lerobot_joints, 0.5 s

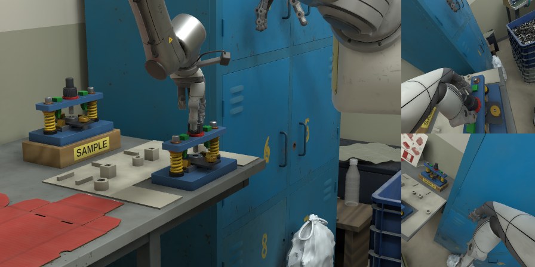R joints -30 74 70 131 -89 103 -141, 288 -455 312, -11 12 -99, 94 -31 -14, 104, tips 9 -10 133, 25 112 135, 7 113 135, -11 113 131. L joints 113 30 -129 119 -10 -12 118, 435 -100 120, 0 -1 -100, -18 98 -1, 42, tips 14 -21 134, 26 -80 135, 7 -80 135, -11 -43 71. Torso joints 706. Camera 89 1317 466, 22 -94 -25, -97 -23 -1
{"right_j1.pos": -29.9, "right_j2.pos": 73.8, "right_j3.pos": 69.5, "right_j4.pos": 131.0, "right_j5.pos": -88.9, "right_j6.pos": 103.3, "right_j7.pos": -140.8, "right_grip.pos": 100, "right_thumb_x.pos": 8.8, "right_thumb_y.pos": -10.0, "right_thumb_z.pos": 133.1, "right_index_x.pos": 24.9, "right_index_y.pos": 112.3, "right_index_z.pos": 134.9, "right_middle_x.pos": 6.5, "right_middle_y.pos": 112.7, "right_middle_z.pos": 135.3, "right_ring_x.pos": -11.4, "right_ring_y.pos": 113.1, "right_ring_z.pos": 131.3, "left_j1.pos": 113.0, "left_j2.pos": 30.3, "left_j3.pos": -129.0, "left_j4.pos": 119.2, "left_j5.pos": -9.9, "left_j6.pos": -11.7, "left_j7.pos": 118.0, "left_grip.pos": 41, "left_thumb_x.pos": 13.8, "left_thumb_y.pos": -21.4, "left_thumb_z.pos": 134.0, "left_index_x.pos": 26.1, "left_index_y.pos": -79.6, "left_index_z.pos": 135.2, "left_middle_x.pos": 7.0, "left_middle_y.pos": -80.0, "left_middle_z.pos": 135.3, "left_ring_x.pos": -11.1, "left_ring_y.pos": -43.2, "left_ring_z.pos": 71.0, "t1.pos": 706.4}

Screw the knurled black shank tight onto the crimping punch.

{"right_j1.pos": -29.8, "right_j2.pos": 74.0, "right_j3.pos": 69.5, "right_j4.pos": 131.0, "right_j5.pos": -88.9, "right_j6.pos": 103.2, "right_j7.pos": -140.6, "right_grip.pos": 100, "right_thumb_x.pos": 8.8, "right_thumb_y.pos": -9.9, "right_thumb_z.pos": 133.1, "right_index_x.pos": 24.9, "right_index_y.pos": 112.2, "right_index_z.pos": 134.9, "right_middle_x.pos": 6.5, "right_middle_y.pos": 112.7, "right_middle_z.pos": 135.4, "right_ring_x.pos": -11.4, "right_ring_y.pos": 113.1, "right_ring_z.pos": 131.4, "left_j1.pos": 120.4, "left_j2.pos": 17.3, "left_j3.pos": -123.7, "left_j4.pos": 133.8, "left_j5.pos": 36.9, "left_j6.pos": -59.4, "left_j7.pos": 146.8, "left_grip.pos": 41, "left_thumb_x.pos": 13.5, "left_thumb_y.pos": -20.9, "left_thumb_z.pos": 134.0, "left_index_x.pos": 26.1, "left_index_y.pos": -78.9, "left_index_z.pos": 135.1, "left_middle_x.pos": 7.1, "left_middle_y.pos": -80.3, "left_middle_z.pos": 135.3, "left_ring_x.pos": -11.1, "left_ring_y.pos": -43.1, "left_ring_z.pos": 71.0, "t1.pos": 706.0}
